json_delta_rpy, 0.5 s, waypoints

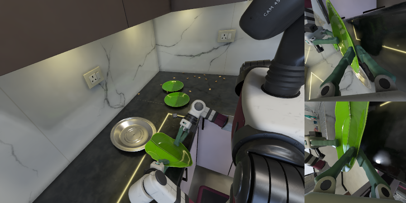R 323 -35 62, 29 75 -60, -21 -56 -80, 1. L 338 86 63, 3 -80 -60, -2 60 -80, 1. Camera 163 363 642, 45 -68 -58, -88 -45 -15

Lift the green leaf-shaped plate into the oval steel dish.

{"right": {"position": {"x": 187.3, "y": -46.7, "z": 2.2}, "rotation": {"roll": -4.9, "pitch": 1.9, "yaw": 5.3}, "grip": 0.00}, "left": {"position": {"x": 175.5, "y": -46.8, "z": 2.1}, "rotation": {"roll": 5.5, "pitch": 0.1, "yaw": 5.6}, "grip": 0.00}}
